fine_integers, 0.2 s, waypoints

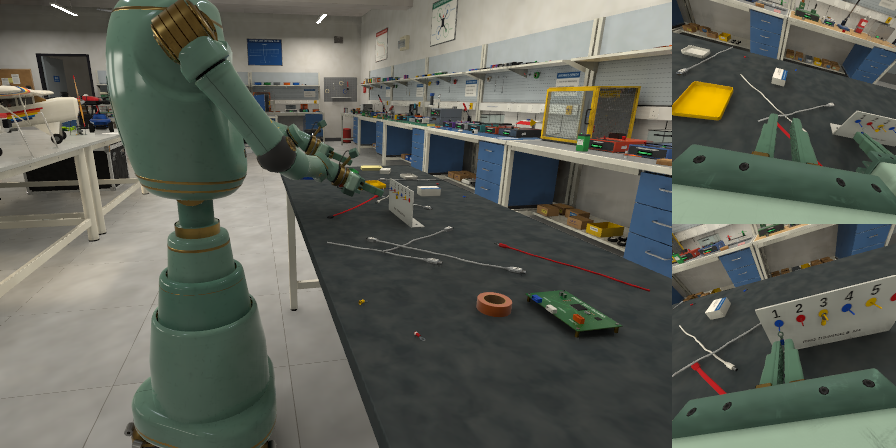R 555 38 66, 91 1 -41, 0 -100 -1, 5. L 495 232 138, 91 -1 -41, -1 -100 1, 19. Base. Camera 182 -1225 354, 17 94 -29, 98 -18 0
55513,3808,6609,-26300,17,-17034,452,49505,23241,13773,26267,-69,17002,1884,0,0,0

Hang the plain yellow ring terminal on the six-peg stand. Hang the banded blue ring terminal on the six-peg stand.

56120,3876,6557,-26418,91,-17089,3,49473,23173,13736,26254,57,17090,1884,0,0,-1
